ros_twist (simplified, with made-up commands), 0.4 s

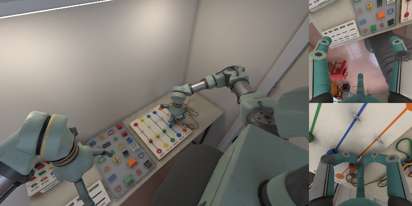R 402 -371 780, 0 0 -100, -4 -100 0, 17, tips 0 -17 133, 14 8 132, -14 9 132. L 405 170 1070, 0 0 -100, 0 -100 0, 142, tips 0 82 147, 71 -41 147, -71 -41 147. Base. Camera 159 149 1537, 43 -54 -73, -78 -62 -1

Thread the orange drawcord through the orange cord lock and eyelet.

right_twist: {linear: {x: 0.000, y: -0.001, z: 0.001}, angular: {x: -0.01, y: -0.01, z: 0.00}}
right_gripper: {position: 0.014}
right_thumb: {thumb_x: 0.000, thumb_y: 0.009, thumb_z: 0.002}
right_index: {index_x: -0.006, index_y: -0.003, index_z: 0.000}
right_middle: {middle_x: 0.000, middle_y: 0.000, middle_z: 0.000}
left_twist: {linear: {x: 0.000, y: 0.000, z: 0.000}, angular: {x: 0.00, y: 0.00, z: 0.00}}
left_gripper: {position: 0.142}
left_thumb: {thumb_x: 0.000, thumb_y: 0.000, thumb_z: 0.000}
left_index: {index_x: 0.000, index_y: 0.000, index_z: 0.000}
left_middle: {middle_x: 0.000, middle_y: 0.000, middle_z: 0.000}
cmd_vel: {linear: {x: 0.000, y: 0.000}, angular: {z: 0.000}}
